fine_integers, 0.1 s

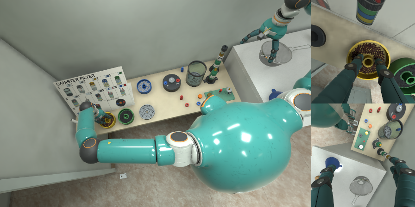R 306 -256 416, 0 1 -100, 96 29 0, 126, tips 0 -75 146, 12 74 147, -12 74 147. L 379 610 50, 0 2 -100, 23 -97 -2, 31, tips 0 39 156, 12 -7 155, -12 -9 156. Base. Camera -12 295 988, 38 -5 -93, -32 -94 -8
30579,-25627,41640,-18661,-25219,-116,12610,0,-7490,14558,1152,7363,14674,-1152,7363,14674,37870,60982,4961,-31024,-3637,-10,3059,0,3939,15646,1151,-716,15546,-1152,-944,15552,0,0,0

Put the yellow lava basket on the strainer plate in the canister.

30566,-25633,41653,-18663,-25220,-117,12610,0,-7487,14559,1152,7360,14675,-1151,7360,14675,37887,60963,4430,-31019,-3627,-32,3321,0,4282,15646,1152,-1138,15637,-1152,-960,15511,-5,2,0
